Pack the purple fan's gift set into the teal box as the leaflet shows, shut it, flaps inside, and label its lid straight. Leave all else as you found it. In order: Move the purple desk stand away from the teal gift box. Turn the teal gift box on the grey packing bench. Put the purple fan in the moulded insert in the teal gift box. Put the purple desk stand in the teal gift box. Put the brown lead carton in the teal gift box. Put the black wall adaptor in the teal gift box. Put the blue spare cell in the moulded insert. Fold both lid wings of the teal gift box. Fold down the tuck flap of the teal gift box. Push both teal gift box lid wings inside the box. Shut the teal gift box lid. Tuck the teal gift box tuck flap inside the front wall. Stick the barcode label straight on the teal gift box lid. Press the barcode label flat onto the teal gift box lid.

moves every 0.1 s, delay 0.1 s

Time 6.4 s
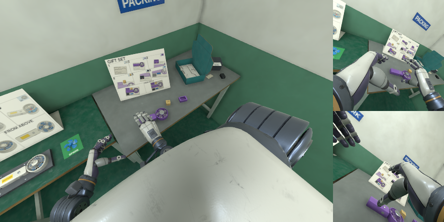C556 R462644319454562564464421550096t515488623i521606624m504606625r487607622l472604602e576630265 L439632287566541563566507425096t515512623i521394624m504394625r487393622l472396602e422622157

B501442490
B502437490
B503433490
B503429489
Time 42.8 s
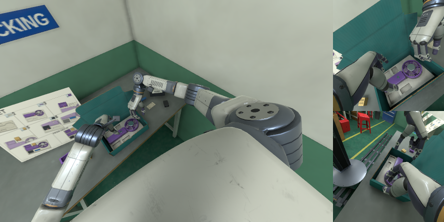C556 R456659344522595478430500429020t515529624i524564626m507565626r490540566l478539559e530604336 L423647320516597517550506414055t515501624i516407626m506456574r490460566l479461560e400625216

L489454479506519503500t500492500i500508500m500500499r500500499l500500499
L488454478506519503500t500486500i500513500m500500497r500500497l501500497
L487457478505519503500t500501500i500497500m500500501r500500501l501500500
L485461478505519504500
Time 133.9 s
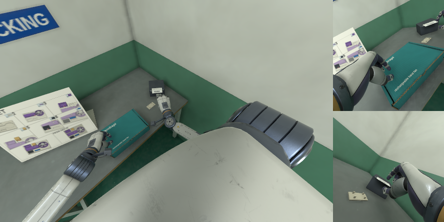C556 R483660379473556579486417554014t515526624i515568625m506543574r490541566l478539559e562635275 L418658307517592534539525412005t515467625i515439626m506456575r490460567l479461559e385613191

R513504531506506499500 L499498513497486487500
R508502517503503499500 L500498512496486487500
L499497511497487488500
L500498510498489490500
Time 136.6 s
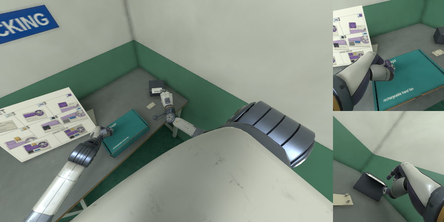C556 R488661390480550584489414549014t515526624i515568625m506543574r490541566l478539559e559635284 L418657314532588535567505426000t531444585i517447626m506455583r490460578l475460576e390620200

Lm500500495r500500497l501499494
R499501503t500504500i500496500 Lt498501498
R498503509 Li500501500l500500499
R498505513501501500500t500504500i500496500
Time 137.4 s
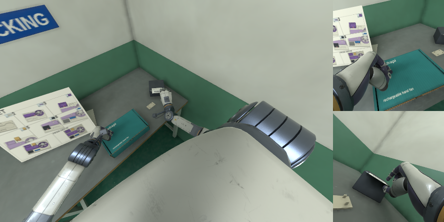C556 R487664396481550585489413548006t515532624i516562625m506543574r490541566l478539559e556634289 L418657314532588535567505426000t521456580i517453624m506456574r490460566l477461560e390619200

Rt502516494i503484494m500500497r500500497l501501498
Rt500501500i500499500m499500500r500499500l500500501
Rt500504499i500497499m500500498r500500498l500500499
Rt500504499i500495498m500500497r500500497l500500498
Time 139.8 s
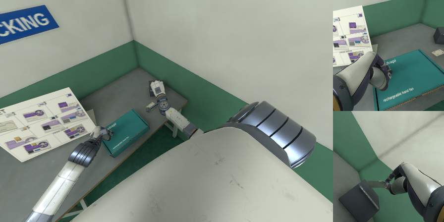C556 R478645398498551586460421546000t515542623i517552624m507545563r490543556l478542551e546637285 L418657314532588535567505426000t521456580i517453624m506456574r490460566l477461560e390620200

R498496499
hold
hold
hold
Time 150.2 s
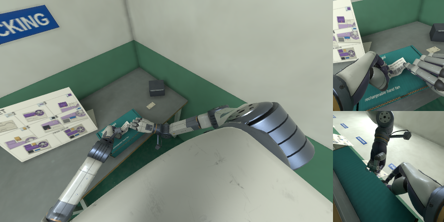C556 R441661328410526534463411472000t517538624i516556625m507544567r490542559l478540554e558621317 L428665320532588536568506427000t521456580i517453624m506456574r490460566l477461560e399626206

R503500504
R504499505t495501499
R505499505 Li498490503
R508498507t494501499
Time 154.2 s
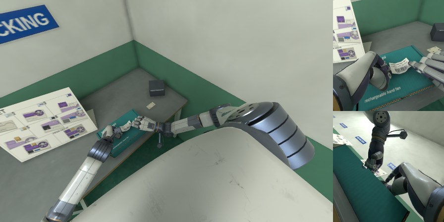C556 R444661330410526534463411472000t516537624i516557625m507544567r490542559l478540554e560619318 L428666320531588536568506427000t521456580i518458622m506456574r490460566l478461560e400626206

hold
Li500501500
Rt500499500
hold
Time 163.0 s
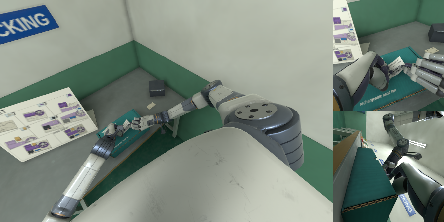C556 R442660329404520521472446421000t516537624i516557625m507544567r490542559l478540554e550603337 L430665323532588536567506426000t521456580i518455624m506456574r490460566l478461560e401627209

hold
Li499494502
hold
Li499494502
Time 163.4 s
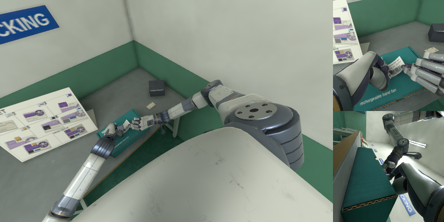C556 R442660330404520521472446421000t516537624i516557625m507544567r490542559l478540554e550603337 L430665323532588536567506426000t521456580i518454624m506456574r490460566l478461560e401627209

Li499493502
hold
hold
R499501502
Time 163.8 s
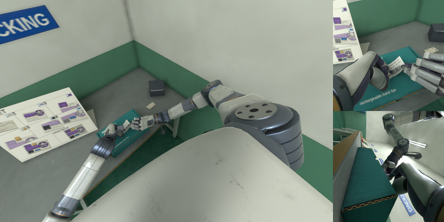C556 R442660330404520521472446421000t516537624i516557625m507544567r490542559l478540554e550603337 L430665323532588535567506426000t521456580i518454624m506456574r490460566l478461560e401627209

hold
Rt499500500 Li498492502
hold
hold
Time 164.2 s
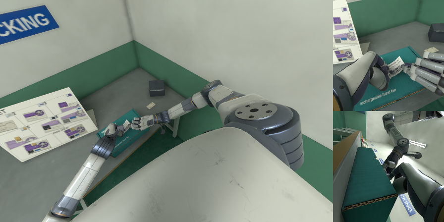C556 R442660330404520521472446421000t516538624i516557625m507544567r490542559l478540554e550603337 L430665323532588535567506426000t521456580i518454624m506456574r490460566l478461560e401627209

Li498491503
hold
hold
R500500501 Li498490503
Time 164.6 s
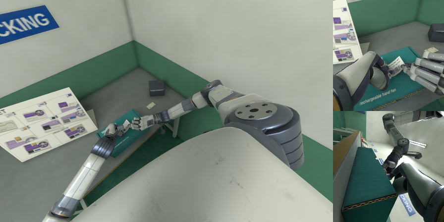C556 R442660330404520521472446421000t516538624i516557625m507544567r490542559l478540554e550603337 L430665323532588536567506426000t521456580i517454624m506456574r490460566l478461560e401627209

R501500502
L500507500
R501500503
R501500502t500499500m500500501r500500501l500500501 Li498490503
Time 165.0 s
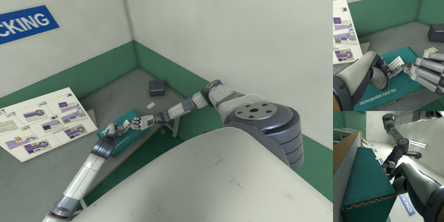C556 R443660330404520521472446421000t516537624i516557625m507544567r490542559l478540554e550603337 L430665323532588536567506426000t521456580i517453624m506456574r490460566l478461560e401627209

R501500502t500498500i500501500m500499503r500498503l500499502
Ri499502500m500499504r500499505l500499504 Li498491502
Rt499498500r500499505l501499504
R500500502m500500502r500500502 Li498490503
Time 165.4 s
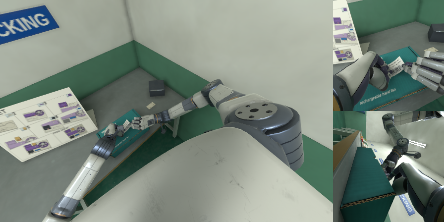C556 R443660330404520521472446421000t516536624i516557625m507543570r490540562l478540556e550602337 L430665322532588536567506426000t521456580i517453624m506456574r490460566l478461560e401627209

Ri500501501m500500502r500500502
R501500502l500500501
Rm500501502 Li498492502
Li498491502
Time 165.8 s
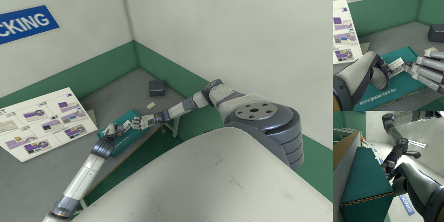C556 R443660331404520521472446421001t515535624i516559626m507543573r490540565l479539559e551602337 L430665323532588536567506426000t521456580i517452624m506456574r490460566l478461560e401627209

R500500502
Li498490503
R500500502 Li498491503
R500500502
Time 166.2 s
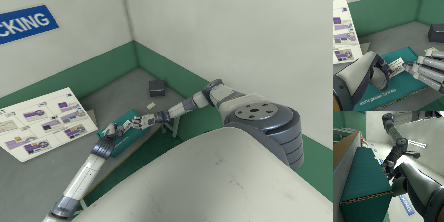C556 R444660331404520521471446421001t515535624i516559626m507544574r490540566l479539560e551602337 L430665322532588536567506426000t521456580i517452624m506456574r490460566l478461560e401627209

Li498492502
R501501502 Li499493502
hold
Li498492503
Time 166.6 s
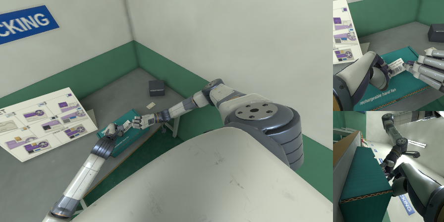C556 R444659331404520521472446421001t515535624i516559626m507544574r490540566l479539560e551602338 L430665322532588536567506426000t521456580i517452624m506456574r490460566l478461560e401627209

R500500501
Li499492502
Li499493502
Li499492502
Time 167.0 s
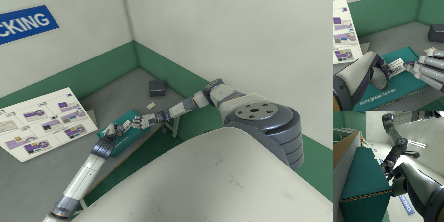C556 R444659331404520521472446421001t515535624i516559626m507544574r490540566l479539560e551602338 L430665323532588536567506426000t521456580i517452624m506456574r490460566l478461560e401627209

Li498493502
Li499495502
Li499495502
Li499497501
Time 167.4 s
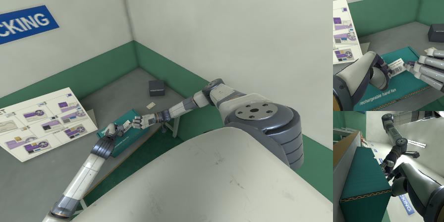C556 R444659331404520521472446421001t515535624i516559626m507544574r490540566l479539560e551602338 L430665323532588536567506426000t521456580i517453624m506456574r490460566l478461560e401627209

Li499497501
Li500498501
R501499504498500500500 L501506500i500499501
R503497507496499500500 L501505501i500499500
R505495511493499500500e497492506 L502504502i500500499
R507495514492499500500e497490507 L503503504
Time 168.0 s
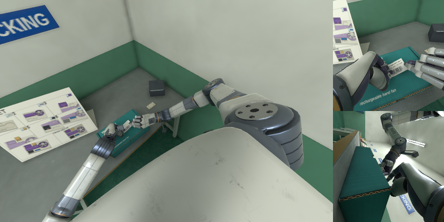C556 R444659332404520520472444422001t515535624i516559626m507544574r490540566l479539560e551601338 L430665323532588536567506426000t521456580i518454624m506456574r490460566l478461560e401627209

R507495514492499500500 L507502506i499498501
R506495512493499500500 L510502509i500500501
R505495509494500500500 L512502511i499499501
R506496510494500500500 L513502513i500502499
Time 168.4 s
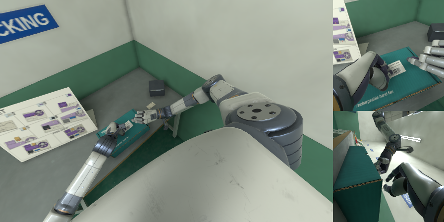C556 R447656337404522516473436428002t515535624i516559626m507544574r490540566l479539560e551598340 L432665325532588535567505426000t521456580i518456623m506456574r490460566l478461560e403628211

R506496510494500500500 L512502513e508502514
R505496511494499500500 L512501513e508501514
R504496509495499500500 L506501512e505500513
R503496507496499500500e498495503 L500501511e503499510
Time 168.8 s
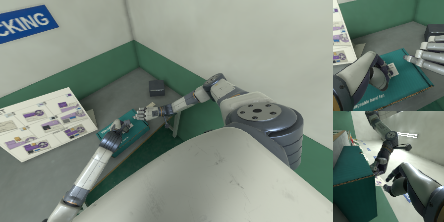C556 R450655340404523514473430433002t515535624i516559626m507544574r490540566l479539560e552597340 L437666329532588535567505426000t521456580i518459621m506456574r490460566l478461560e406629217

R503497505497500500500e497495504 L494501509e498498507
R502498504497500500500e496495504 L489500506i500499501
L486500498
L484501490
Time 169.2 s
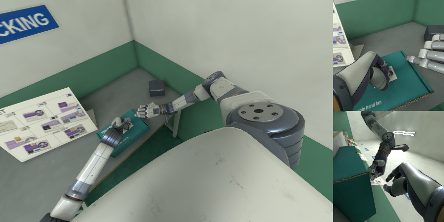C556 R451653342404524512474427437001t515535624i516559626m507544574r490540566l479539560e551595341 L436666333532588535567505426000t521456580i519460621m506456574r490460566l478461560e406628220

L484501485
L484501484
L484501485i499499500
L485501486i499498501
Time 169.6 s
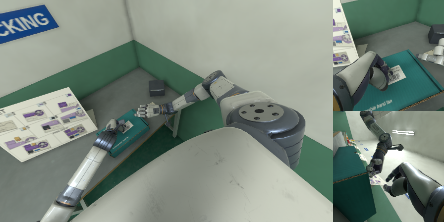C556 R451653343404524512474427437001t515535624i516559626m507544574r490540566l479539560e550595342 L430665329532588535567505426000t521456580i519459622m506456574r490460566l477461560e402627215

L487496487i499497501e488493486
L490490488e488492489
L490479486i499498500e485490488
L488469482e482488485
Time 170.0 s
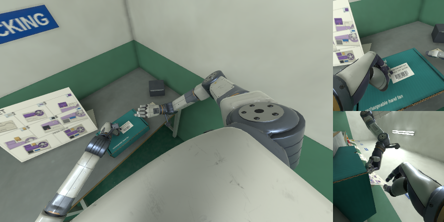C556 R451654343404524512474427437001t515535624i516559626m507544574r490540566l479539560e550595341 L424664323532588535567505426000t521456580i518456623m506456574r490460566l478461560e397625209

L486462478i500498501e478484481
L485460476e478482480
L486466478500500500500e481483482
L489473483i499498501e485486486
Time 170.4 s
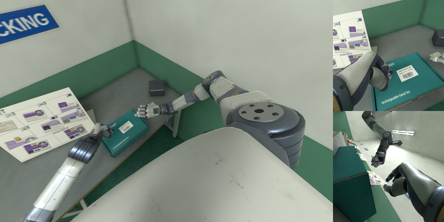C556 R451654343404524512474427437001t515535624i516559626m507544574r490540566l479539560e550595341 L420653316531588535567505426000t521456580i518455624m506456574r490460566l478461560e390619202

L495486491
L498494497
hold
hold
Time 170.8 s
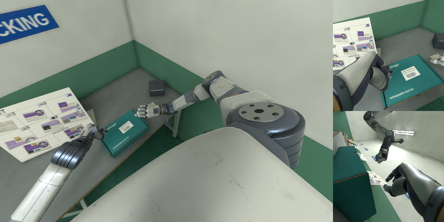C556 R451654343404524512474427437001t515535624i516559626m507544574r490540566l479539560e550595341 L416643311531588535567505426000t521456580i517453624m506456574r490460566l478461560e386615199

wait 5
R500500499
hold
hold
hold
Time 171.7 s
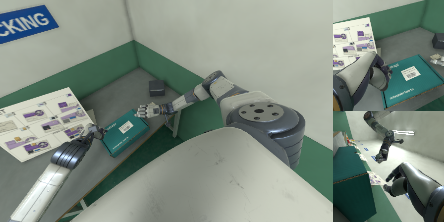C556 R451654342404524512474427437001t515535624i516559626m507544574r490540566l479539560e550595341 L416644311532588535567505426000t521456580i517453624m506456574r490460566l478461560e386615199

R500493497500500502500t500489501i499511500
R500487493500500503500t500484501i499515500
R500482490501500505500
R499481489501499505500t500493500
R499481490500499505500
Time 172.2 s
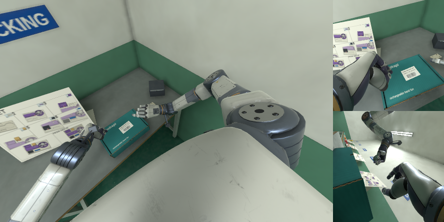C556 R451649340403521512476426437021t515521625i515572626m507544574r490540566l479539560e552593342 L416644311532588535567505426000t521456580i517453624m506456574r490460566l478461560e386615199

R499481490500499505500
R499481489500499506500
R500481490500499506500
R500483491500500505500
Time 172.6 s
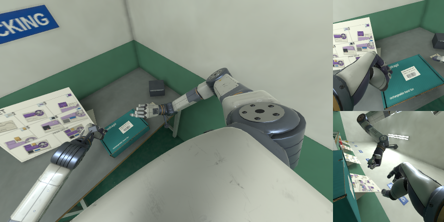C556 R450642336402514511482425436025t515519625i515574626m507544574r490540566l479539560e555592342 L416644311532588535567505426000t521456580i517453624m506456574r490460566l478461560e386615199

R500487493500500504500
R499493496
R500498499
hold
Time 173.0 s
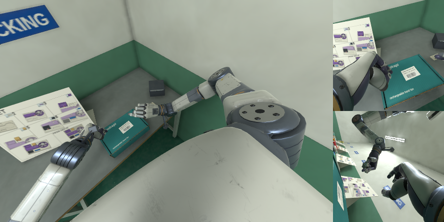C556 R450636333401508511487424436025t515519625i515574626m507544574r490540566l479539560e556591342 L416644311532588535567505426000t521456580i517453624m506456574r490460566l478461560e386615199

hold
hold
hold
hold
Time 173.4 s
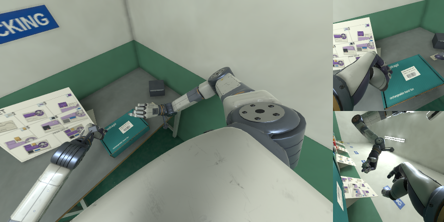C556 R450636333401508511487424436025t515519625i515574626m507544574r490540566l479539560e556591342 L416644311532588535567505426000t521456580i517453624m506456574r490460566l478461560e386615199

hold
hold
hold
hold
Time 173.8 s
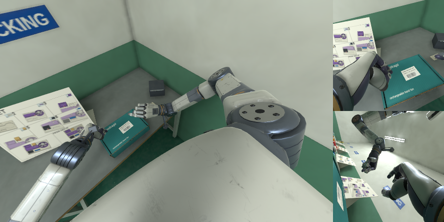C556 R450636333401508511487424436025t515519625i515574626m507544574r490540566l479539560e556591342 L416644311532588535567505426000t521456580i517453624m506456574r490460566l478461560e386615199

done
